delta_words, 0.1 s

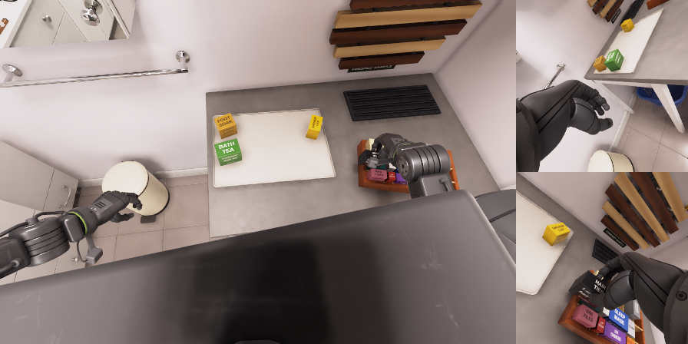R 343 572 310, 5 100 7, 18 -8 98, 22, tips 13 21 104, 20 56 105, 5 56 105, -8 35 48, -18 35 43. L -332 589 149, 4 99 9, -44 10 -89, 12, tips 13 -26 105, 20 -52 105, 6 -51 105, -9 -34 56, -18 -33 50. Base. Head -12 66. Camera 729, 0 91 41, 100 0 0

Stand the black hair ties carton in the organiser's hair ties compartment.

R right 88 up 1 near 20 tipaway 1 ccw 1 tipright 1 close 15t501512497i499493498m500496499r500500500l500500500 L right 0 close 1t500500500i500500500m500500499r500500500l500500500 B500500500 E500500
